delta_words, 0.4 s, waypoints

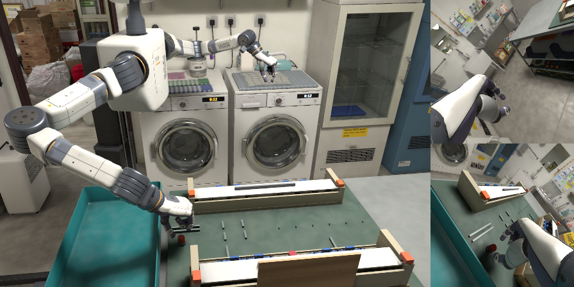R -105 648 704, 8 100 -3, 87 -6 49, 18, tips 15 23 125, 16 70 125, 6 43 74, -10 40 66, -21 39 60. L 254 503 1584, 11 99 -1, -89 11 44, 7, tips 15 -31 124, 15 -62 125, 6 -43 74, -10 -40 66, -22 -39 59. Camera 717, -1 47 88, 100 1 0

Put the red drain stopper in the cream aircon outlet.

R right 1 down 29 away 2 tipaway 0 open 1t500500500i500500500m500500500r500500500l500500500 L open 1t500501500i500500499m500500500r500500500l500500500
